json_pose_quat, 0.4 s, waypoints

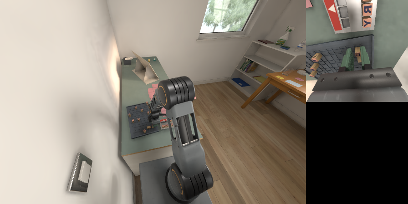R 445 53 54, 1 0 -100, -100 -10 -1, 21. Base. Head -11 46. Camera 19 150 746, 68 -14 -72, -20 -98 0
{"arm": {"position": [0.445, 0.053, 0.054], "rotation": [0.003, -0.740, 0.673, -0.003], "gripper": 0.021}, "base": [0.000, 0.000, 0.000], "head": [-0.201, 0.800]}

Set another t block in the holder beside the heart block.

{"arm": {"position": [0.445, 0.052, 0.036], "rotation": [0.003, -0.740, 0.673, -0.002]}, "head": [-0.202, 0.798]}
